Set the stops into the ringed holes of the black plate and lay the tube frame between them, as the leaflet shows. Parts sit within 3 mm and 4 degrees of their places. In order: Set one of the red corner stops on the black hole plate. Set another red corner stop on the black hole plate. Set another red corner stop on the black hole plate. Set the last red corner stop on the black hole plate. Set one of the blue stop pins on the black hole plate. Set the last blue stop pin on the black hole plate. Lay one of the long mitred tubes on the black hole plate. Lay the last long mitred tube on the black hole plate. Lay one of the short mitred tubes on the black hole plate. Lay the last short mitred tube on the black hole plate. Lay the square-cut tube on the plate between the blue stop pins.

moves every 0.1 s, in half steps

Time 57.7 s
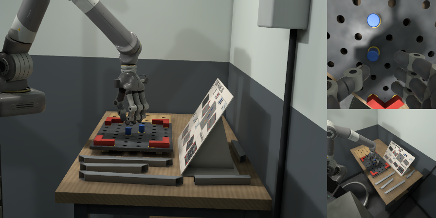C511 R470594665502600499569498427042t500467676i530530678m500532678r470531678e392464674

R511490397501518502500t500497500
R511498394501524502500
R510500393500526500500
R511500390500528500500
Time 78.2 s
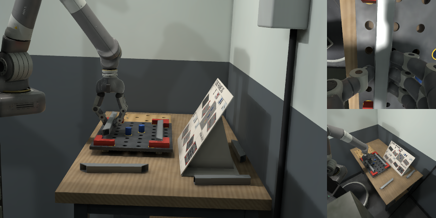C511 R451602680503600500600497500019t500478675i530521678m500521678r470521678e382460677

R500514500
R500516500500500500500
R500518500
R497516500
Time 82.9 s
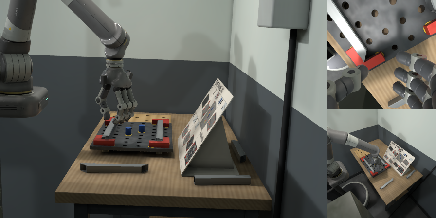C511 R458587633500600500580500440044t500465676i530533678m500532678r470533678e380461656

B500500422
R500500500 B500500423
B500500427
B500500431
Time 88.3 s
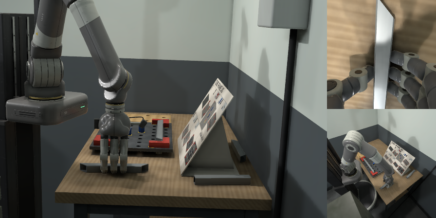C511 R465616589500600500508500400020t500478675i530521677m500520678r470520678e416467619

R500490500t500522491i500489497m500487496r500487496
R500474500i500488496m500486495
R500458500t500522490e478484521
R500450500e474482526
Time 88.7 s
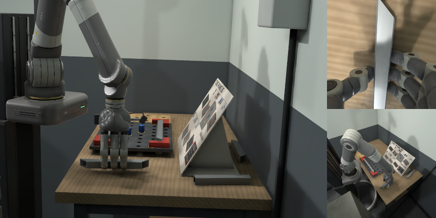C511 R465611589500600500508500400019t500478675i530521678m500520678r470520678e413465622

R501444502
R502436510500496500500t500521491i500489496
R505438521500482500500
R505456528500462500500
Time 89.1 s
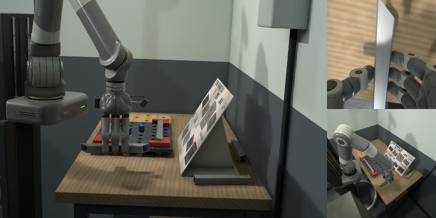C511 R466598591500600500514500401019t500478675i530521678m500520678r470520678e407460631

R506474530501448502500
R506484530501444502500
R506488530500444500500m500487496
R506492530500444500500
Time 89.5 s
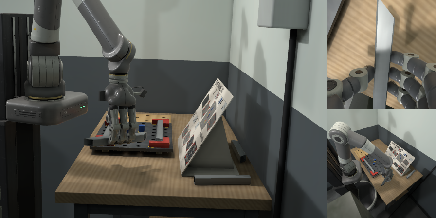C511 R467594598500600500552500415019t500478675i530521678m500520678r470520678e405458637

R506496530500444500500
R506498530500444500500
R506498530500444500500
R506498530500444500500
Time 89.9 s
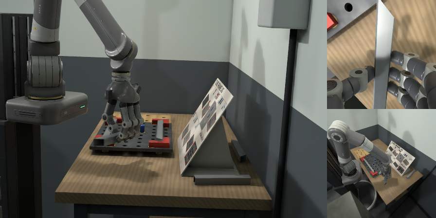C511 R469594604500600499584499445019t500478675i530521678m500520678r470520678e405457639

R506498530500444500500t500520492r500488496
R506498530500444500500e492498503
R507498531502444499500
R506498530502446499500
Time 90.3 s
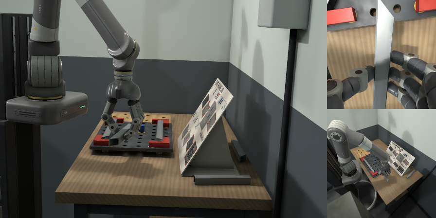C511 R470594611501600500599499486019t500478675i530521678m500520678r470520678e404457641

R506498533500446500500
R506498533500444500500m500488496
R506498530500444500500
R506498530502444499500t500519492
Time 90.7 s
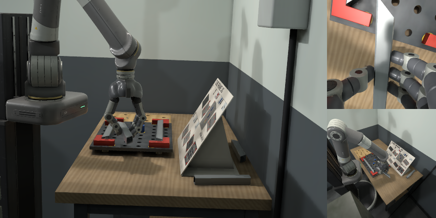C511 R471594618501600500596499529019t500478675i530521678m500520678r470520678e403456643

R507500531503444500500
R506500530500444500500
R506498530500444500500
R505498531500444500500
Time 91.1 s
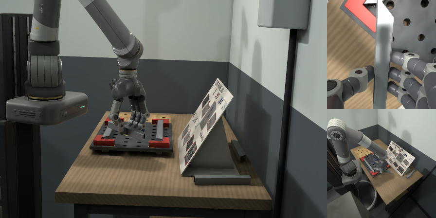C511 R473594625501600501574499567019t500478675i530521678m500520678r470520678e403456644

R506500530502444499500
R506500530502444499500e499502488
R506500530500444500500e500504486
R506500530500446500500e504504488
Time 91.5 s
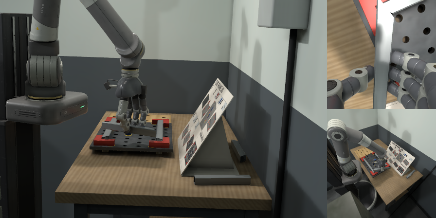C511 R474594632501600502539498592019t500478675i530521678m500520678r470520678e403456642

R508504536501446502500e507506485
R509512540503450500500
R509520538502462499500
R506526523
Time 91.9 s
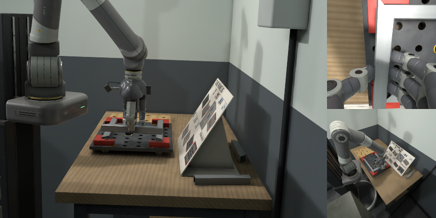C511 R476597640500600503503497600019t500478675i530521678m500520678r470520678e406458637

R502522510500496500500
R500510503
hold
hold
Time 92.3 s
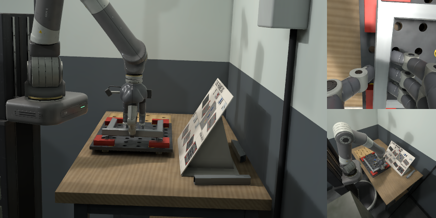C511 R476600641500600502501498600019t500478675i530521678m500520678r470520678e408459635

hold
hold
hold
R502500499
hold
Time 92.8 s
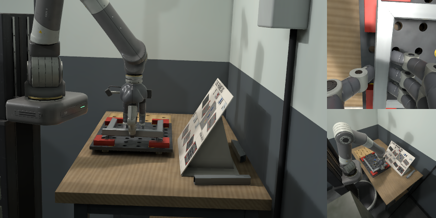C511 R476600641500600503502497600019t500478675i530521678m500520678r470520678e409459634

hold
hold
R496500505
R496502508497500500500
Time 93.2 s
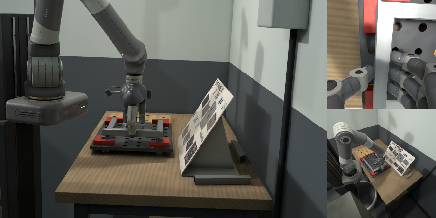C511 R476601642500600502502498600019t500478675i530521678m500520678r470520678e409459634

R496504505
R498504501
R500506500
R500508500
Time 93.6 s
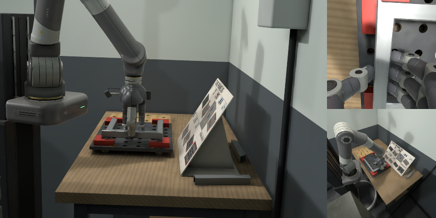C511 R476602642500600501502499600019t500478675i530521678m500520678r470520678e410459635

R501508504
R501506504
R500512503
R500518503
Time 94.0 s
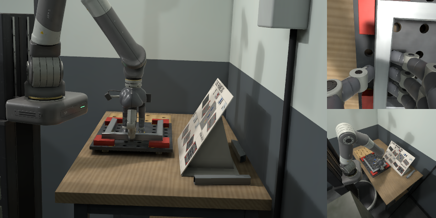C511 R476605643500600501501499600019t500478675i530520677m500520678r470520678e412460633

R498518501
R500514500
R500508500
R500504500
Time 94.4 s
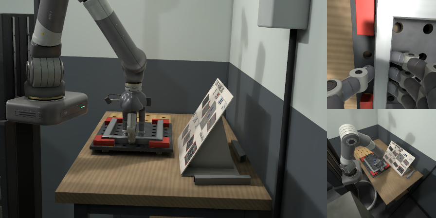C511 R476608643500600501501499600019t500478675i530520677m500520678r470520678e415462630

hold
hold
Rt500515495i500492498m500491497r500490497
Rt500505498i500497499m500497499r500497499
Rt500499500i500501500m500501500r500501500
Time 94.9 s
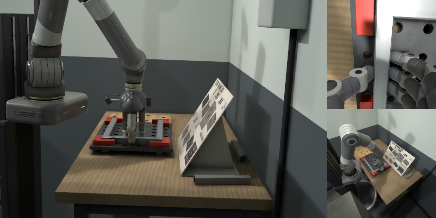C511 R476608643500600501501499600020t500477675i530521678m500520678r470520678e415462630

R500494500t500498500i500502500m500502500r500502500
R500480500t500497500i500503500m500503500r500503500
R498464501497500500500t500497500i500504500m500504500r500504500
R500450503t500490500i500509500m500510500r500510500
